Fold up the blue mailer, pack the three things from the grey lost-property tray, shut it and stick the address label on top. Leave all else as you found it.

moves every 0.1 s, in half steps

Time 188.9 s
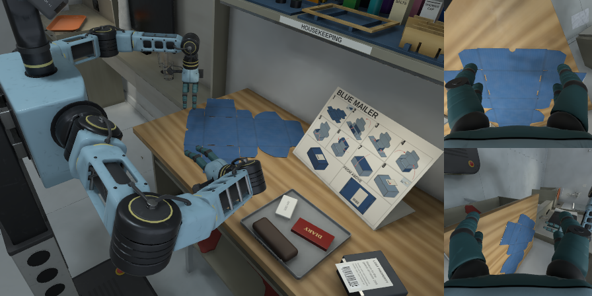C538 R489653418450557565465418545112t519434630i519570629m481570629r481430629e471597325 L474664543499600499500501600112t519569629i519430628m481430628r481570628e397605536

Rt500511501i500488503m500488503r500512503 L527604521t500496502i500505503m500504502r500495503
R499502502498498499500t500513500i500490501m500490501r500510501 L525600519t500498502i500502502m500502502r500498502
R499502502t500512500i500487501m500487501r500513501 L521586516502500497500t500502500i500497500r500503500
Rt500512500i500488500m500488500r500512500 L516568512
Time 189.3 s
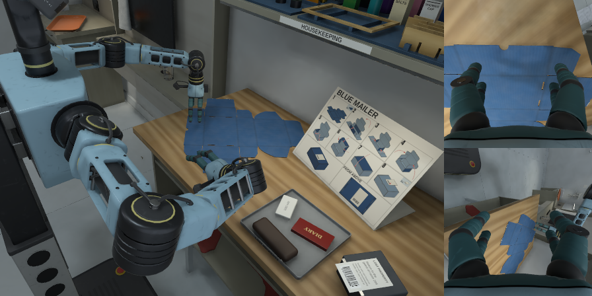C538 R489654418450558565465418546090t519450631i519556631m481556631r481444631e472598325 L478680546499600499500500600112t519566631i519434631m481434631r481566631e404613531

R496500502t500512500i500488500m500488500r500512500 L510542507
R496500502t500512500i500489500m500489500r500511500
Rt500505500i500489500m500489500r500512500
Rt500505500i500488500m500488500r500512500
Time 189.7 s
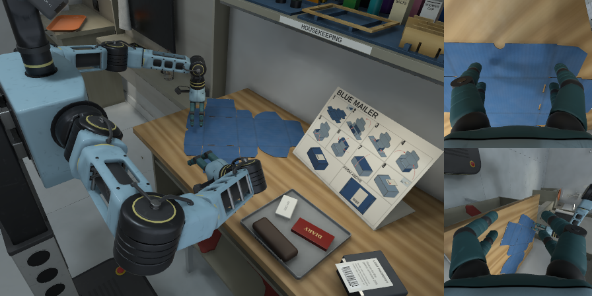C538 R489654419450558564465418546066t519461631i519543631m481543631r481457631e472598325 L480684547500600500500500600112t519566631i519435631m481434631r481565631e406615529

Rt500505500i500494500m500494500r500506500
Rt500517498i500480498m500480498r500520498
Rt500503500i500495500m500495500r500505500
Rt500497500i500499500m500499500r500501500
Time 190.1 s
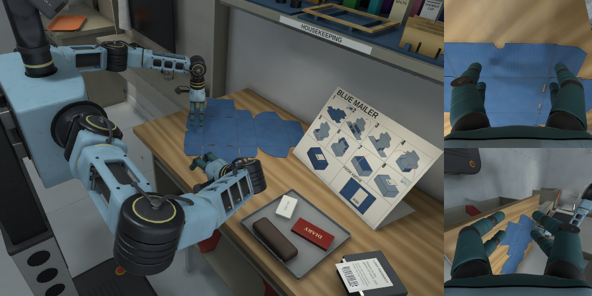C538 R489654419450558565465418546044t519471631i519530631m481530631r481470631e472598325 L480684547500600500500500600112t519566631i519435631m481434631r481565631e406615529

Ri500506500m500506500r500494500 L494498501
hold
hold
hold
hold
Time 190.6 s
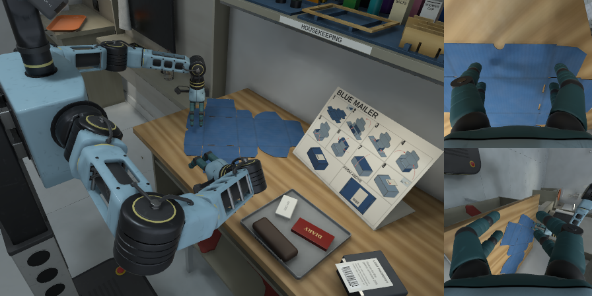C538 R489654419450558565465418546055t519464631i519536631m481536631r481464631e472598325 L479684547500600500500500600112t519566631i519435631m481434631r481565631e406615529

L498516499
L500534500500502500500
L498540499
L498536499
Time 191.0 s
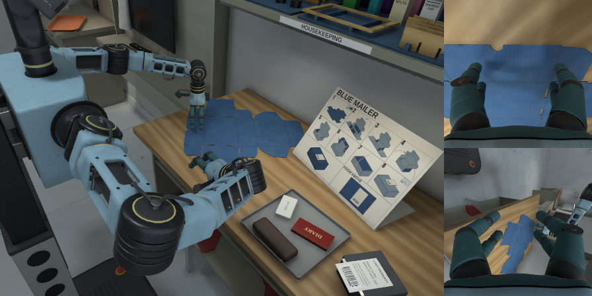C538 R489654419450558565465418546055t519464631i519536631m481536631r481464631e472598325 L480689547500600500501500600112t519566631i519435631m481434631r481565631e407617527

L497528500
L497524500
L496516499
hold
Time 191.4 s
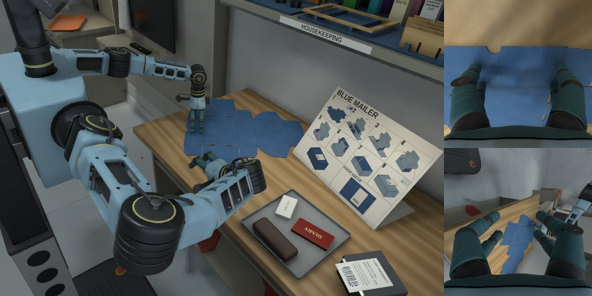C538 R489654419450558565465418546055t519464631i519536631m481536631r481464631e472598325 L480693547500600500501500600112t519566631i519435631m481434631r481565631e408619525

hold
hold
L497506500
L497510500
L497510500m500501500
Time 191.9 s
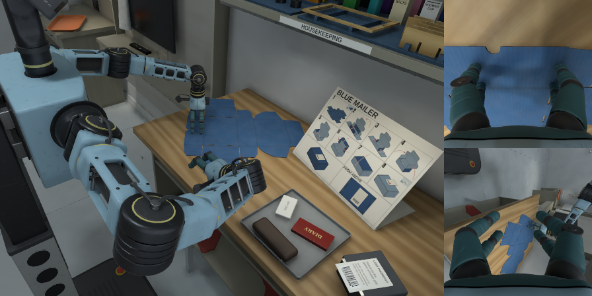C538 R489654419450558565465418546055t519464631i519536631m481536631r481464631e472598325 L480694547500600500501500600112t519566631i519434631m481433631r481566631e408619525

hold
hold
hold
L485510481500496500500
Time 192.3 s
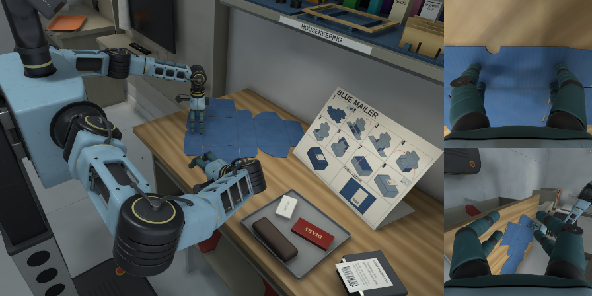C538 R489654418450558565465418545055t519464631i519536631m481536631r481464631e472598325 L480694547500600500501500600112t519566631i519434631m481434631r481566631e409620525

L475512461500490500500t500499500m500502501
L464514445500486500500
L457516437500484500500
L457516435500484500500t500498501
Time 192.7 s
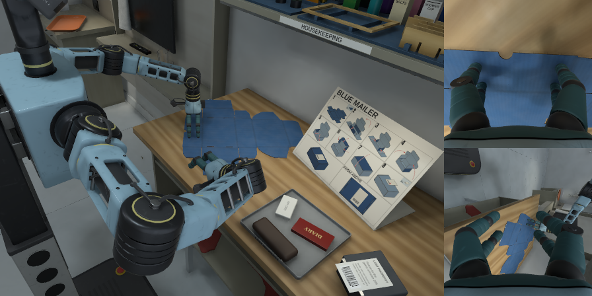C538 R489654419450558565465418545055t519464631i519536631m481536631r481464631e472598325 L475694538501600500492500600112t518567630i519435631m481435631r481567631e401620531

L458516436500484503500
L458516436500484503500
L460516437500484503500i500499500r500497501
L460516434500484503500i500504501m500504501r500494502
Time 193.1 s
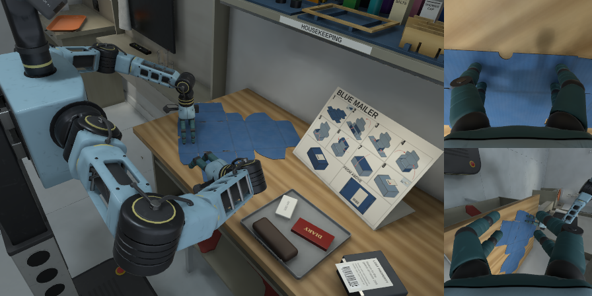C538 R489654418450558565465418545055t519464631i519536631m481536631r481464631e472598325 L469694528501600500483500599112t518567631i519435631m481435631r481567631e395620535

L460516434500484503500t500494502i500510503m500510503r500489504
L460516434500484503500t500492503i500513504m500513504r500485505
L460516434500484503500
L460518434502484501500t500495502i500505502m500505502r500492502
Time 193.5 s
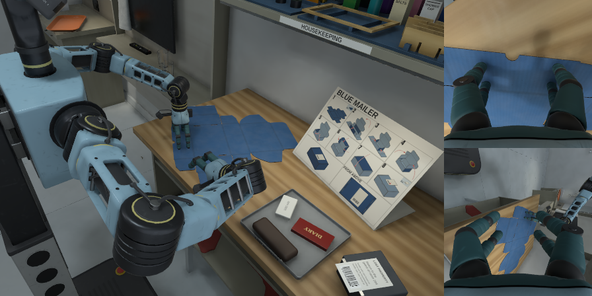C538 R489654418450558565465418545055t519464631i519536631m481536631r481464631e472598325 L464693519501600499474501597104t518563632i519442633m481442634r481561633e391620536

L460520434502484501500t500499501i500499500m500501500r500497501e490506503
L460522434502486501500t501501500i500497499m500497499r500499500
L460522434502486504500i500495499m500496499r500501500
L461520433502484504500t501501500i500495499m500496499
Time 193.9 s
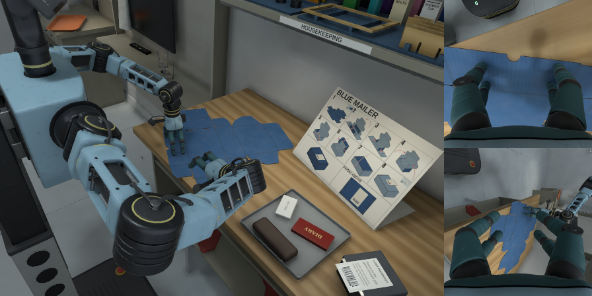C538 R489654419450558565465418546055t519464631i519536631m481536631r481464631e472598325 L458694507501600499465501594105t518564632i519442633m481441633r481562633e389620537

L461520433502484504500i500494499m500496499r500501500
L462520434502484501500m500496499r500501500
L461520433502484501500t500500499i500496499
L462518434502484501500m500497499
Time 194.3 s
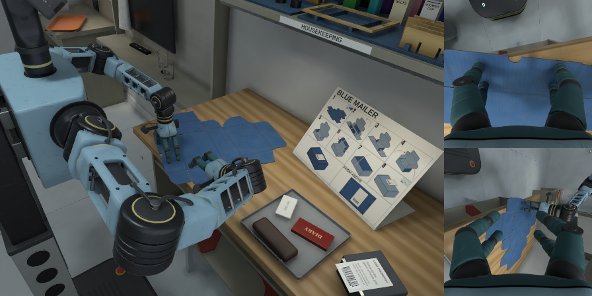C538 R489654419450558564465418546055t519464631i519536631m481536631r481464631e472598325 L453694496501600500456501590111t518565631i519439633m481438633r481564632e389622537

L464518438500484503500t500499500m500498499r500499500
L473518457m500499499
hold
Li500498499m500499499r500499500
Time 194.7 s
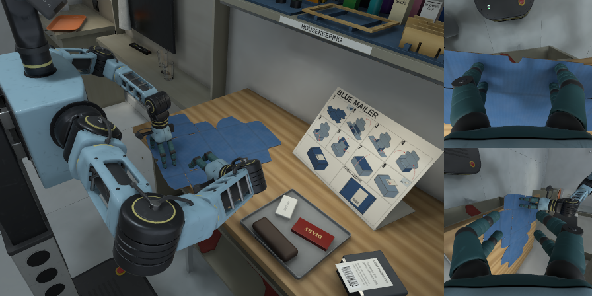C538 R489654419450558565465418546055t519464631i519536631m481536631r481464631e472598325 L450694490501600500451501587112t518566631i519438632m481438632r481565631e390624536

hold
L492516494m500498500
hold
L492502494t501499501i500498500
R498500499 L494478495
L497454498r500499501
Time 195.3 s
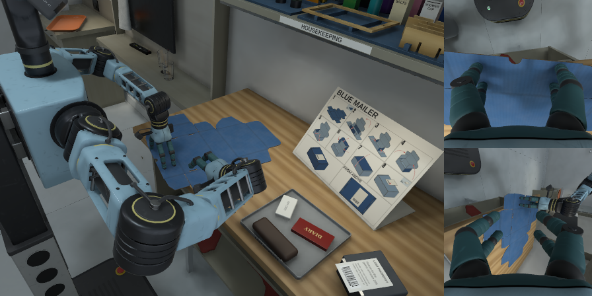C538 R489654419450558565465418546055t519464631i519536631m481536631r481464631e472598325 L449694490501600500451500587112t518566631i519436632m481436632r481565631e390623536

L502434504t500499500
R497500500 L515438516500514500500t500500499i500499499m500499499r500501499
L538460536500536500500r500501499
L559482552500556500500e526472495
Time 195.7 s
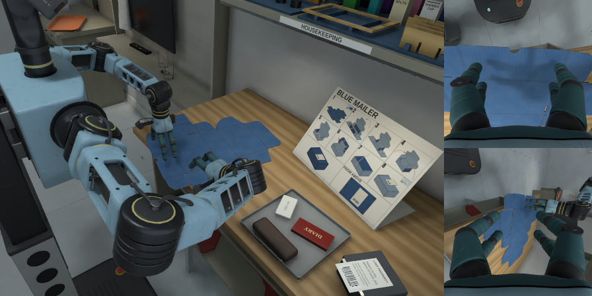C538 R489654418450558565465418545055t519464631i519536631m481536631r481464631e472598325 L452683492500600500458500591112t519565631i519435631m481435631r481565631e391619537

L571498559500564500500e534480488
R498502499 L572504560500566500500
R498502499500502500500 L570508560501562498500
L563506556501556498500
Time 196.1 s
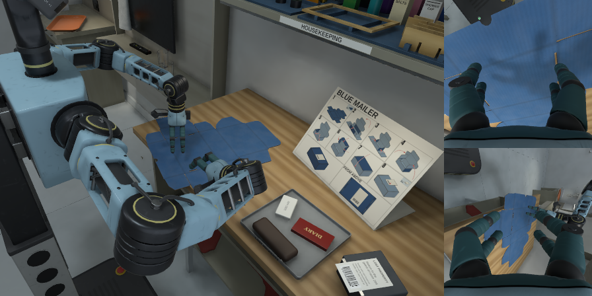C538 R490654418450558565465418546055t519464631i519536631m481536631r481464631e472598325 L465684502499600499495501600112t519566631i519435631m481435631r481566631e396616535

L551506546501548498500
L536504532501534498500
hold
hold
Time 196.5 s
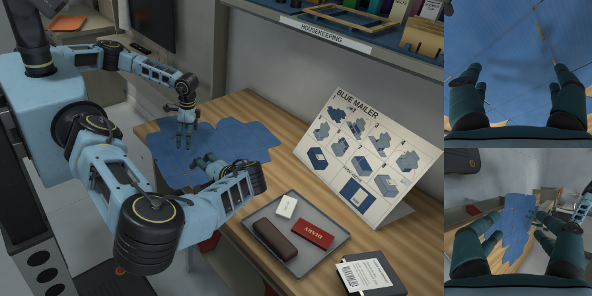C538 R490655418450558565465418546055t519464631i519536631m481536631r481464631e472598325 L472685508499600500517500598112t519566631i519435631m481435631r481566631e401616532

L499500502
hold
hold
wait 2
L496522499
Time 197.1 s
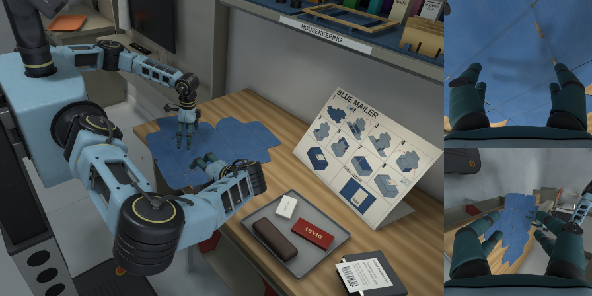C538 R490655418450558565465418546055t519464631i519536631m481536631r481464631e472598325 L472685508500600500518500598112t519566631i519435631m481435631r481566631e401616532

L494544498
L494550498
L494542498
L496532499
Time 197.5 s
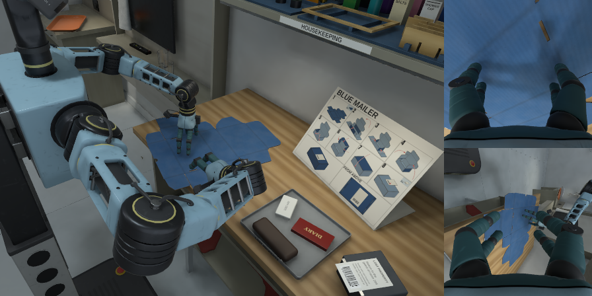C538 R490655418450558565465418546055t519464631i519536631m481536631r481464631e472598325 L472692508499600500518500598112t519566631i519435631m481435631r481566631e401619531

L496524499
L497516500
Lr500500501
Li500500501
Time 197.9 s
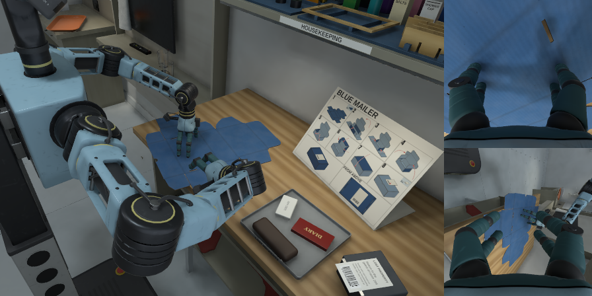C538 R489654418450558565465418546055t519464631i519536631m481536631r481464631e472598325 L472694508500600500518500598112t519566631i519434631m481434631r481566630e401620531

L497510500t500499501r500499501
Lm500500501
hold
R490510503502500501500 L492512491500496500500
R476530505503500502500 L482512474500490500500
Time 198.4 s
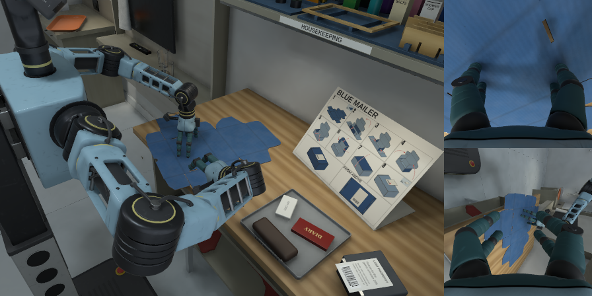C538 R489656418450557565465418545055t519464631i519536631m481536631r481464631e472598325 L472694508500600500517500599112t519567631i519435632m481435632r481567631e401620531

R465550506506500505500 L471512458500484500500r500498501
R458558506506500505500 L466514449500482500500
R454562505506500505500 L464514445502480501500t500497501
R454562505506500505500 L464514445502480501500i500499499r500496501
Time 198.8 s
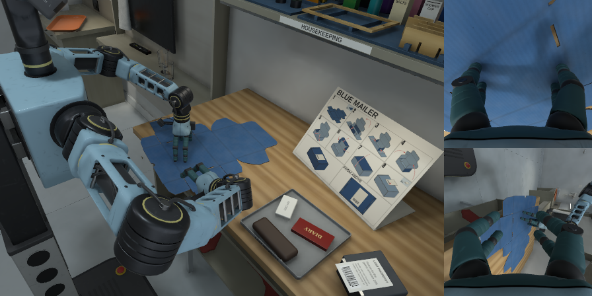C538 R482666420448553567468415542055t519464631i519536631m481536631r481464631e474599326 L467694500501600500506500600112t518567631i519435632m481435632r481568630e399621532

R457560507506500505500 L462514444502482501500m500499499r500495501
R460556507506500505500 L462516444502482501500t500496501
R464550505505500504500 L464516445502482501500t500496502r500495502
R469542504505500504500 L464516445500482503500
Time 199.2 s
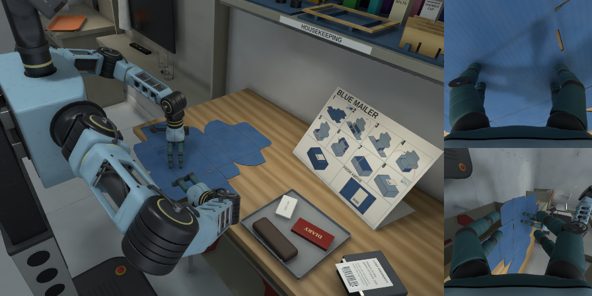C538 R476674421447549569470413539055t519464631i519536631m481536631r481464631e476602328 L463694492501600500497500600112t518567630i519434631m481434631r481567630e399623531

R478528503 L468516456500484503500t501496502
R486516502 Lt501495502r500495502
L485516486
hold
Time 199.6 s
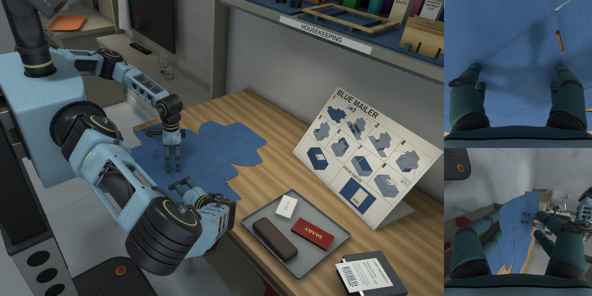C538 R473678421446547570472412537055t519464631i519536631m481536631r481464631e477604329 L460694487500600500490500599112t518567631i519434631m481434631r481567631e399624531

L492516494500500500500t501494501r500494502
Lt501494502i500500501
hold
L492512497
L496494499t501494502
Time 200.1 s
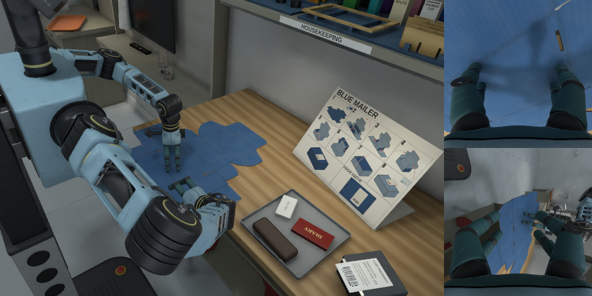C538 R473678421446547570471412538055t519464631i519536631m481536631r481464631e477604329 L460694487501600500490500599112t518566631i519434631m481434631r481566631e399624531

L496476505500504503500m500500501
L502478514500510500500m500501501r500495502
L506490522500514500500t500501500i500501500r500500501
L505508519t499504499r500503499
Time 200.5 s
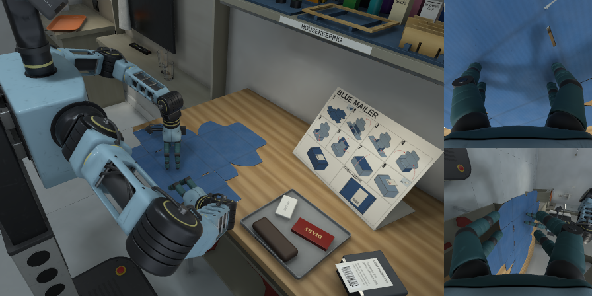C538 R473678421446547570471412538055t519464631i519536631m481536631r481464631e477604329 L460692488500600500495500600111t519561632i519434632m481434631r481561633e398622532

L502518511500506500500r500504499
L499522504e501502498
L497522500r500502499
L497516500t500501500
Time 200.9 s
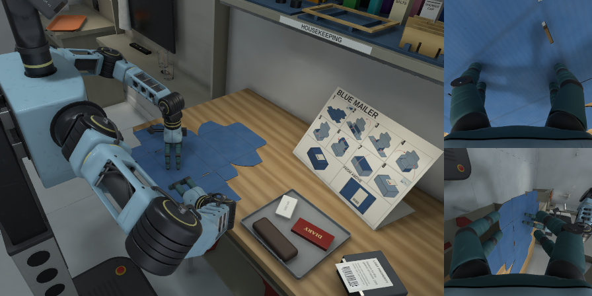C538 R473678421446547570471412538055t519464631i519536631m481536631r481464631e477604329 L461694490500600500497500600112t518565631i519435631m481434631r481565632e399622532

R499500502 Lt500501500
hold
Li500499500
Lm500500499
Lt500499499
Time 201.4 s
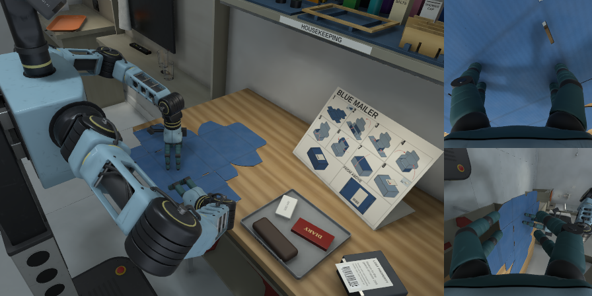C538 R473678421446547570471412538055t519464631i519536631m481536631r481464631e477604329 L461694489500600500497500600112t519566631i519434631m481434631r481566631e399622532

L494516501500498500500i500499499
L491516496500494500500
L484516491500490500500
L480516487500486500500t500499501
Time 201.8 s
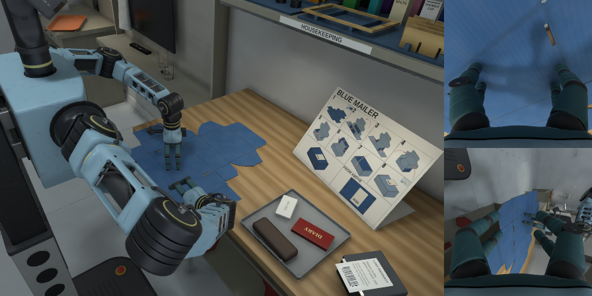C538 R473678421446547570471412538055t519464631i519536631m481536631r481464631e477604329 L460694489501600500494500600112t518567630i519435631m481435630r481567630e399622532

L480516487m500500501
L484516491502492501500r500498501
Lt501498502
Lt501497502r500497502
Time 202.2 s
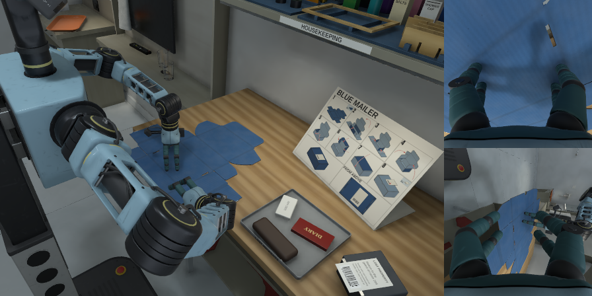C538 R473678421446547570471412538055t519464631i519536631m481536631r481464631e477604329 L459694488501600500490500600112t518568630i519435631m481435631r481568630e398623532

Lr500496502
Lt501496502i500497500
R498504503 Lm500499500
R500532513500498500500 Lr500495502
R502562524502498501500 Lt502495501
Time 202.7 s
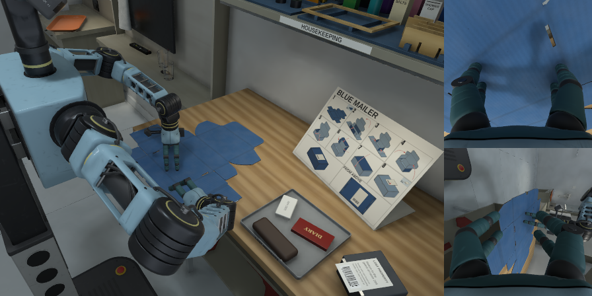C538 R473681422446547570471412537055t519464631i519536631m481536631r481464631e478605330 L459694488501600500490500600112t518567631i519435632m481435631r481567631e398623532

R503584532502496501500
R501588538502496501500 Lr500495501
R484566548
R466534557e525534539 Li500498499r500495501
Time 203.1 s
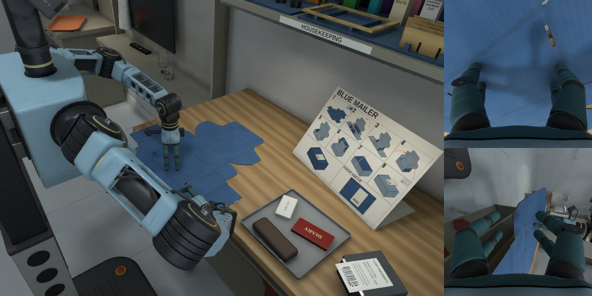C538 R472694429443545569472411535055t519464631i519536631m481536631r481464631e485616338 L459694488501600500490500600112t519566631i519434631m481434631r481567630e398623532

R460492555 Lr500495502
R463462545495500496500 Lm500500499
R471436535489500492500 Lt501496502r500494502
R473424529484500485500
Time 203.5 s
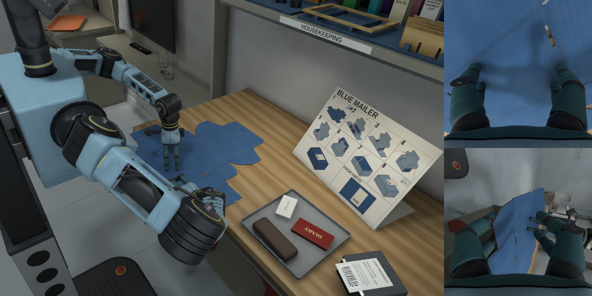C538 R466688437445550567469413539056t519464631i519536631m481536631r481464631e487615340 L459694488501600500490500600112t519566631i519434631m481434631r481566631e398623532

R465428539479500481500 Lr500494502
R456440552476500479500
R449464564473500479500 Lt501495502m500500501
R445486569474500478500t500501500 Lr500494503
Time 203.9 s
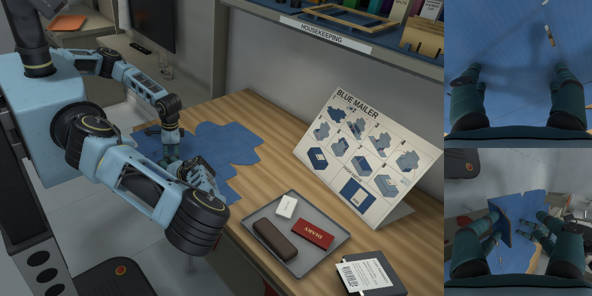C538 R459680446452566558459425551056t519463631i519536631m481536631r481463631e490612343 L459694488500600500490500600112t519566631i519434631m481434631r481566631e398623532

R448512566476502479500r500502500
R452528559479502481500
R463540545487502488500t500502500r500503500 Li500499499
R475540533t500501500 Lm500501500
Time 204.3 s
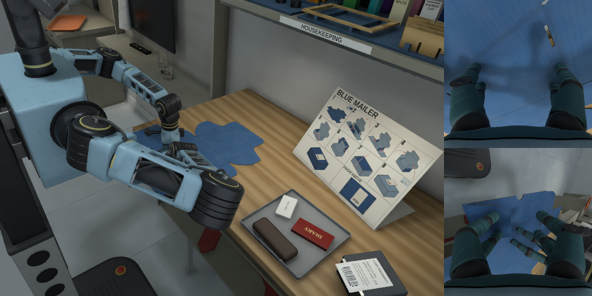C538 R452685455459576550452435559055t519464631i519536631m481536631r481464631e497615359 L459694488501600500490500600112t519566631i519434631m481433631r481566631e398623532

R485530516
Rr500501501 Lt501496501
R497506500 Lm500502501
Rr500498501 Lt500496501i500500501r500494502
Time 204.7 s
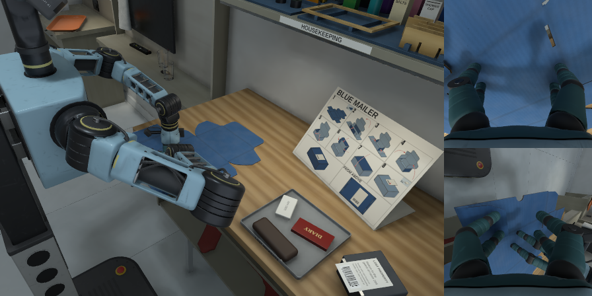C538 R451687456460577550451436559055t519465631i519536631m481536631r481468631e498618362 L459694488501600501490499600112t519566631i519434630m481434631r481566631e398623532

Rr500497501
R497502500499500502500r500496501
Rr500495501
R501498498r500494501
R513476482504500505500 Lm500502501
R529454459508500509500r500493500
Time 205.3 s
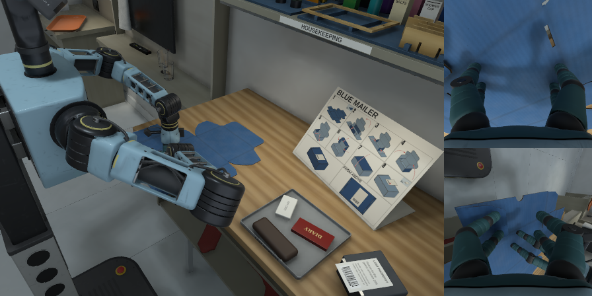C538 R451686456459577550452436559055t519465631i519536631m481536631r481465632e498617361 L459694488501600500490500600112t518565631i519434631m481434631r481566631e398623532

R540448435515500514500r500495500 L494516495
R542460419522500517500
R537492415527500523500r500501500 Li500501500m500503501r500494501
R530522420532500527500r500503499
